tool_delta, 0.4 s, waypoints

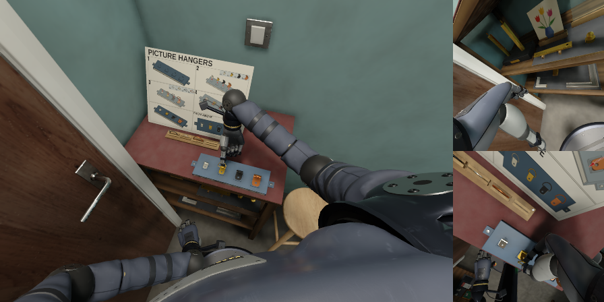R -12 613 347, -23 57 -79, 23 82 52, 0, tips 15 39 124, 17 52 125, 7 44 71, -10 40 63, -21 39 57. L -130 895 138, 0 100 0, 37 0 -93, 96, tips 15 12 123, 21 -106 124, 4 -106 125, -13 -107 122, -28 -104 102. Base. Head -22 57. Camera 1535, 0 84 54, 100 0 0

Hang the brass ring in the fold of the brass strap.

R501504501502500500500t500503499i500497499m500500500r500500500l500500500 L500500500 B501500501 E505496
